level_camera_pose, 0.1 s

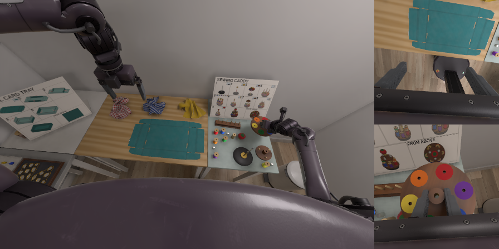R 492 677 415, 10 81 58, 99 0 -17, 27. L -230 358 350, 0 100 0, 100 0 -5, 110. Base. Camera 821, 0 85 52, 100 0 0
R623669354510581558599500483027 L443590337500600500600500495110 B500500500

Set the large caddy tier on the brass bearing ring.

R621663351519581556595500468000
